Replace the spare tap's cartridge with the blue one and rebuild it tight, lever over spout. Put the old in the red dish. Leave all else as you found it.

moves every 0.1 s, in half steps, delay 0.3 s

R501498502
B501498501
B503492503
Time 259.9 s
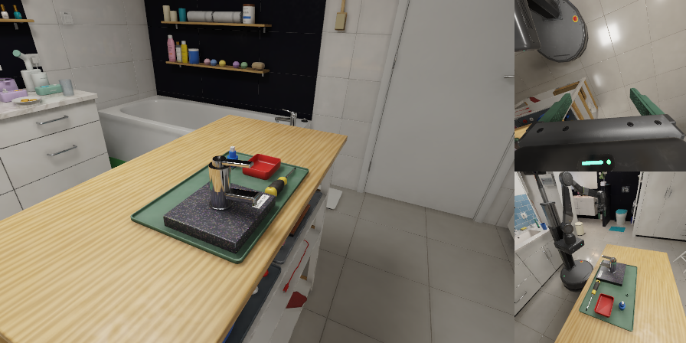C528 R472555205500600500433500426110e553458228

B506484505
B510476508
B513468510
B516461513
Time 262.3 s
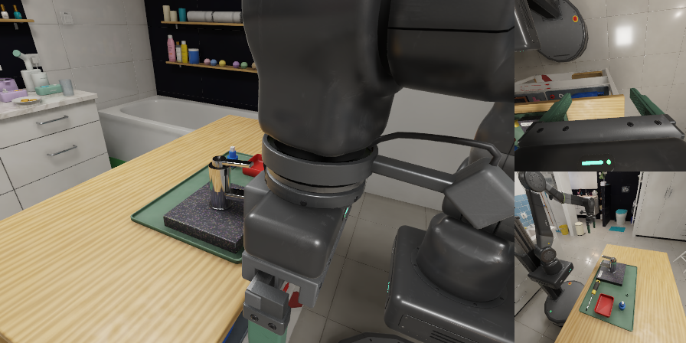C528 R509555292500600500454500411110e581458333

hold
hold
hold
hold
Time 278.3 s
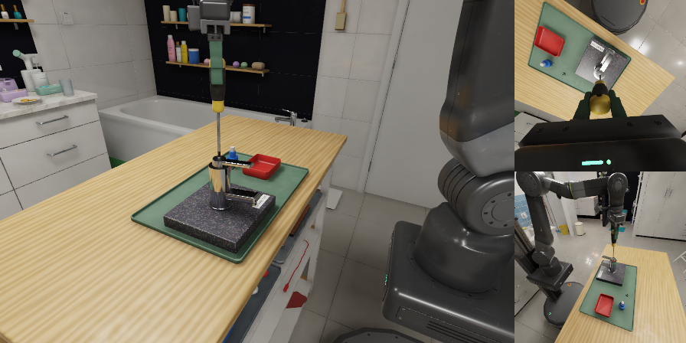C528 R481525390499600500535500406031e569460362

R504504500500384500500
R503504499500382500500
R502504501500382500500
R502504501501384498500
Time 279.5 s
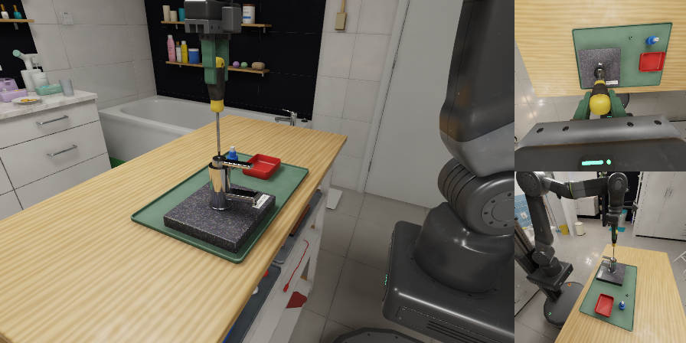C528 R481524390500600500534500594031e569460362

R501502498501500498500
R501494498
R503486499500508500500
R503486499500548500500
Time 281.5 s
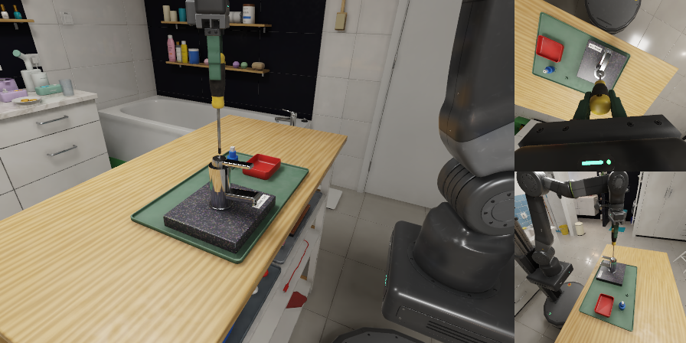C528 R481522390500600500491500400031e569460362

R502498501499618502500
R502498501500618500500
R503500499500618500500
R503502499500618500500
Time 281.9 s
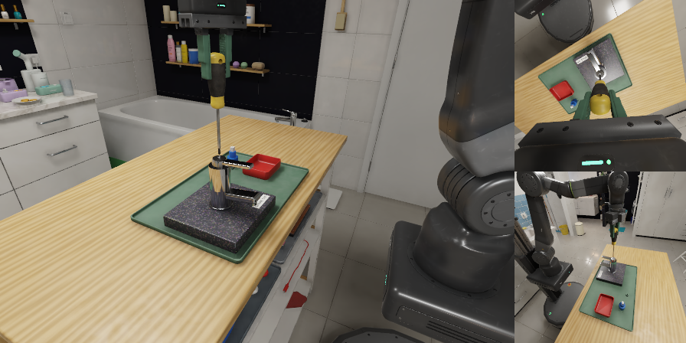C528 R481522390500600500411500454031e569460362

R503504499500612500500
R502510501500570500500
R503512499500516500500
R503508499500456500500
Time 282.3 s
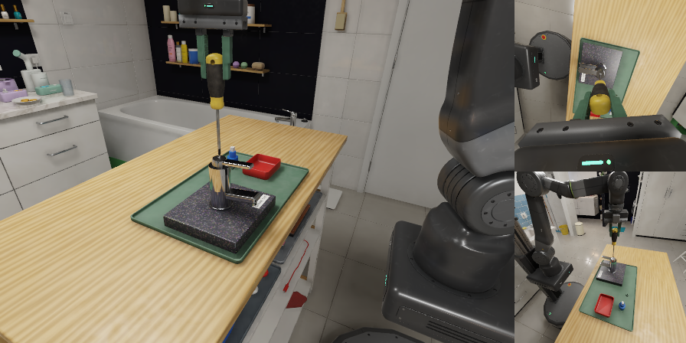C528 R481523390500600500404500528031e569460362

R503504499500408500500
R503504499500384500500
R503504499500378500500
R503504499501378498500
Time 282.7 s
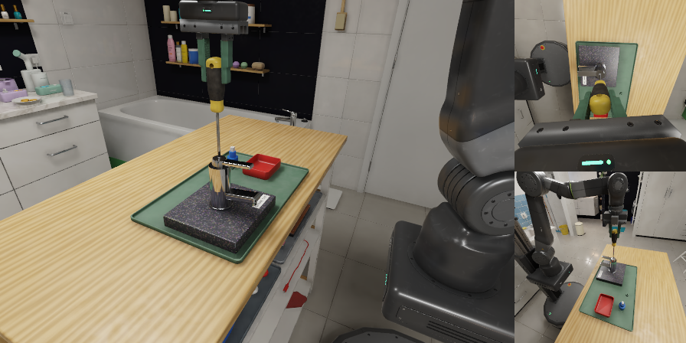C528 R481524390499600500403499525031e569460361

R503504499501380498500
R503504499501380498500
R502504501501380498500
R502504501501378498500
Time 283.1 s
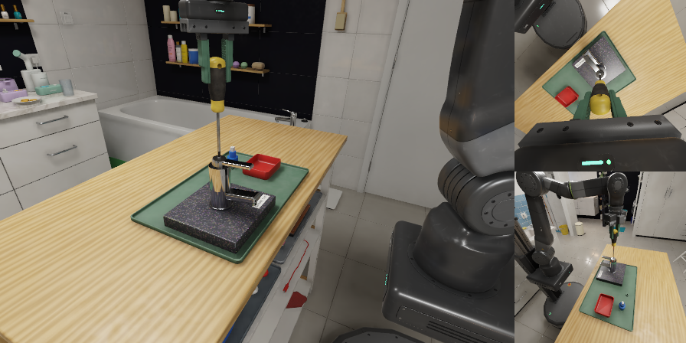C528 R481524390499600500419500441031e569460361

R502504501500378500500
R502504501500380500500
R502504501500380500500
R503504499500378500500
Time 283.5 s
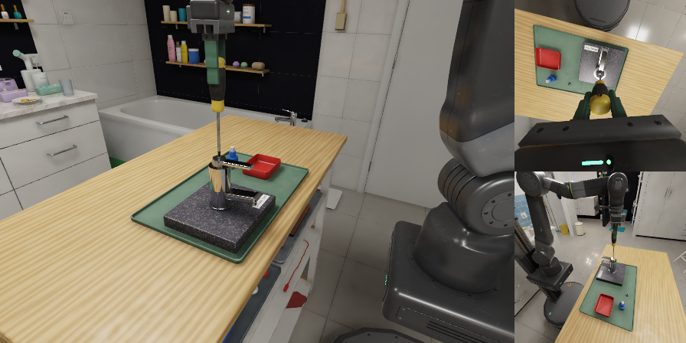C528 R481524390500600500495500400031e569460362

R503504499500378500500
R503504499500380500500
R500504500501380498500
R500504500500378500500
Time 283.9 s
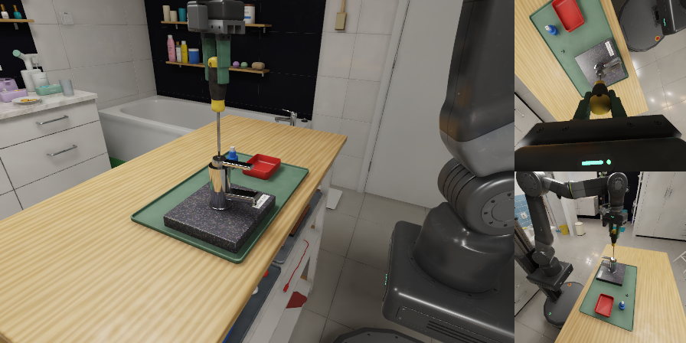C528 R481524390499600500574500433031e569460362

R502504501500378500500
R503504499500380500500
R501504498500380500500
R500504500500378500500
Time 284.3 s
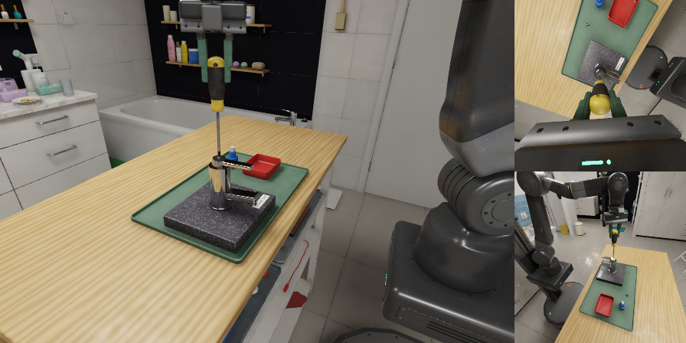C528 R481524390500600500596500526031e569460362

R500504500500386500500
R501504498500428500500
hold
hold
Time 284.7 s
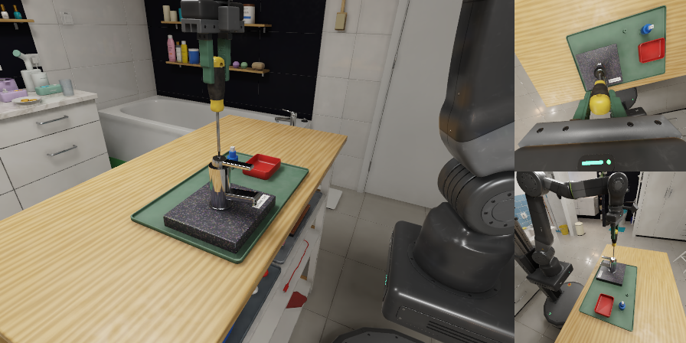C528 R481524390500600500551500586031e569460362

R502504501498498499500
hold
hold
R503494499
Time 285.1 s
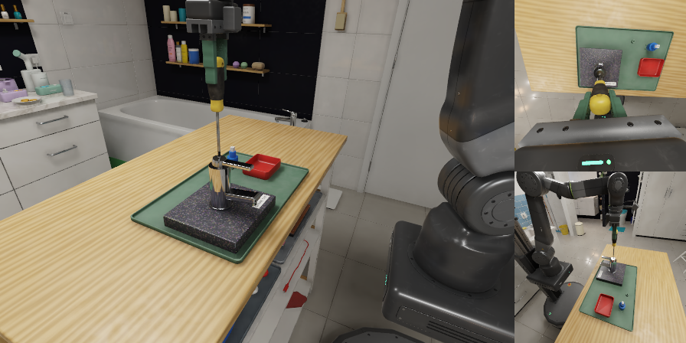C528 R481524390500600501532500595031e569460361

R503486499500508500500
R503484499500548500500
R503490499500592500500
R503496499500614500500
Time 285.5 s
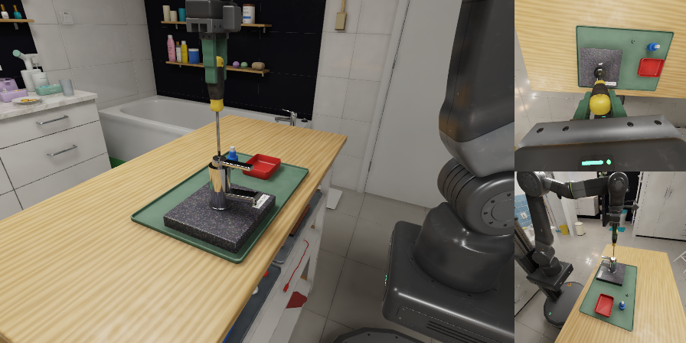C528 R481523390500600500534500594031e569460362

R503498499500618500500
R503498499500618500500
R503498499500618500500
R503498499500620500500
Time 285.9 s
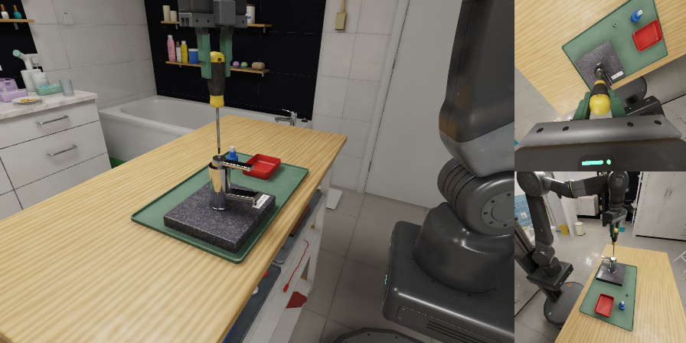C528 R481522390500600500590500544031e569460362

R503498499500620500500
R503498499500618500500
R503498499500618500500
R503498499500618500500
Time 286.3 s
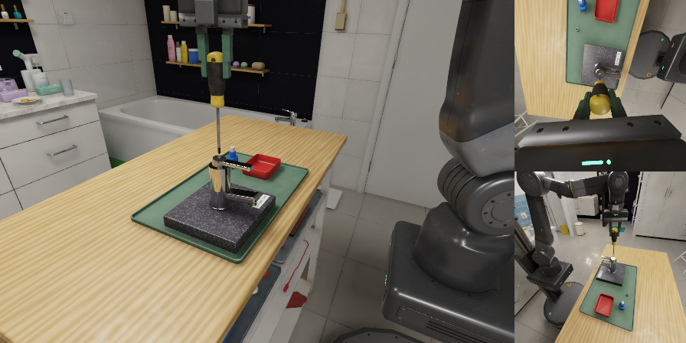C528 R481522390500600500590500457031e569460362

R503498499500618500500
R503498499500620500500
R503498499500620500500
R503498499500618500500
